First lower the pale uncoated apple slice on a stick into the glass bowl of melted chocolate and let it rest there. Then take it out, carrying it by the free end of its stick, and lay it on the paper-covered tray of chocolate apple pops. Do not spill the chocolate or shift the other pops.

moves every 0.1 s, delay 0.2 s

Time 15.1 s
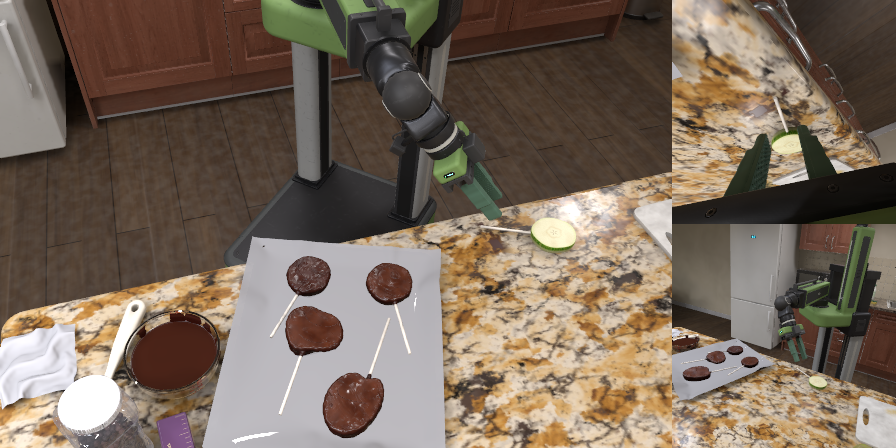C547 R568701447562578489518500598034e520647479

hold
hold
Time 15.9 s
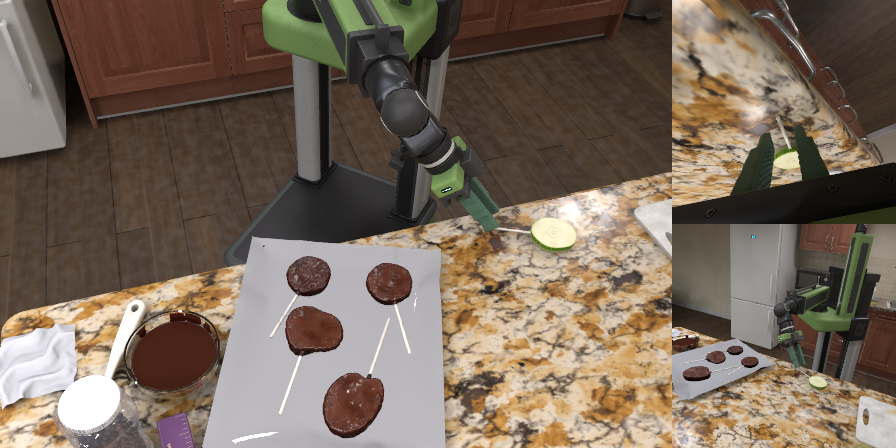C547 R568707447562578489518500598026e520655479

R502512498501499508500
R502510498501499507500
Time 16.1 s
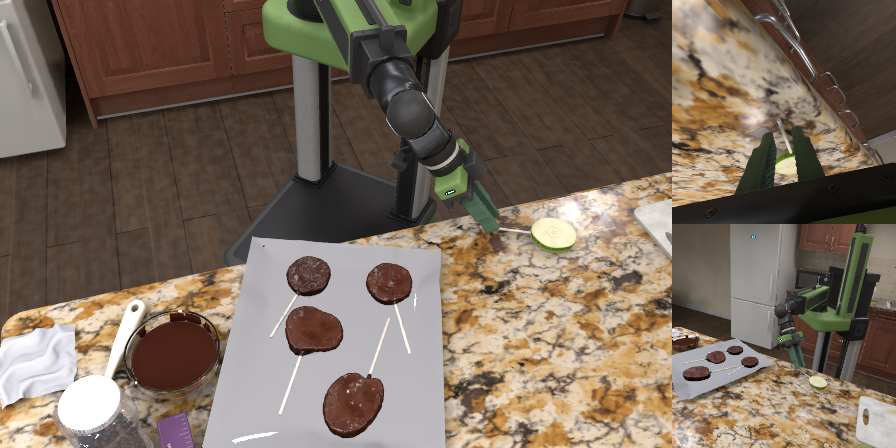C547 R568709447559580490517500599021e521655478

R502507499501499505500
hold
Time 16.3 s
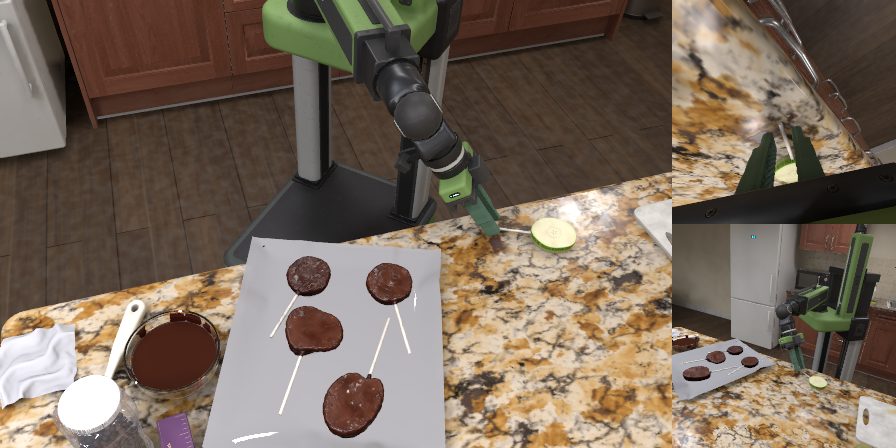C547 R569711447555583491516500599021e524655477

R500501500
hold
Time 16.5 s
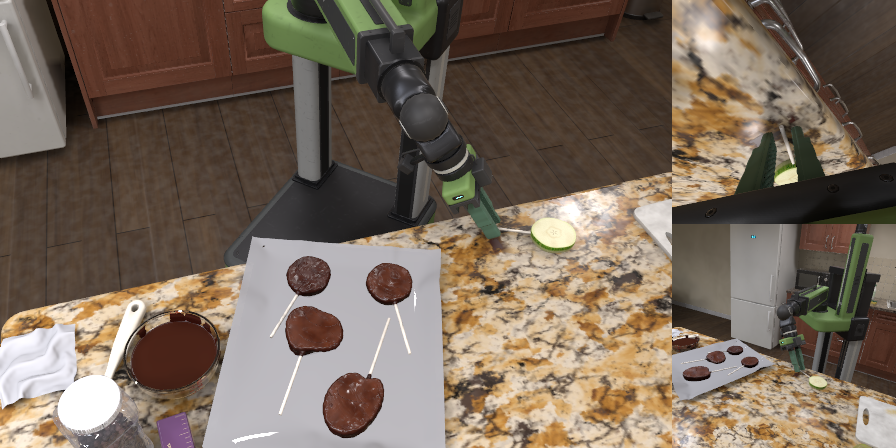C547 R569712447553584492516500599021e526656476

R499500500500500501479
hold
hold
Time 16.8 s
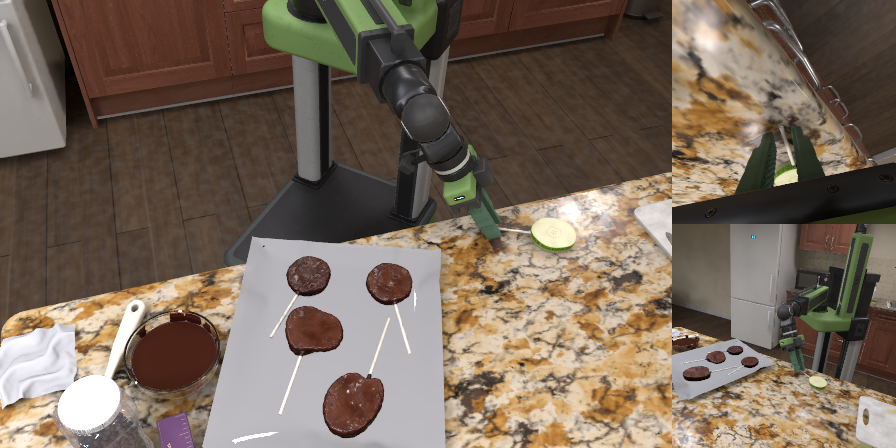C547 R569712447553585492515500599021e526656476

hold
hold
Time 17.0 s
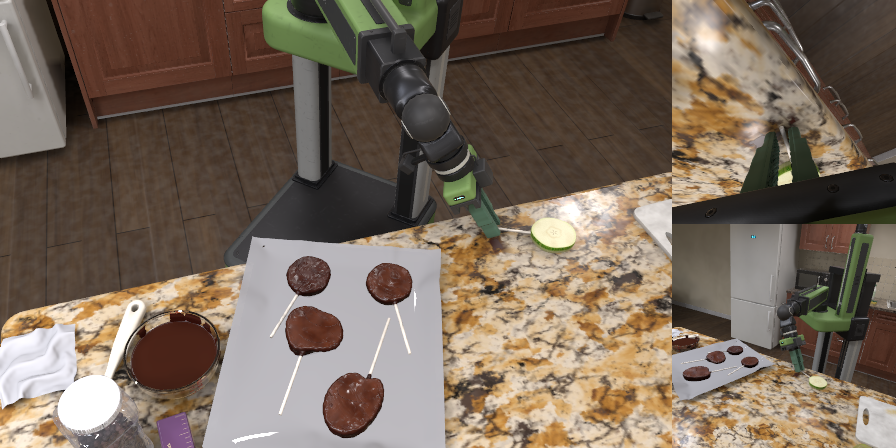C547 R569712447552585492515500599008e526655476

hold
R500498500
R500491500e500492500
R500482500e500483500
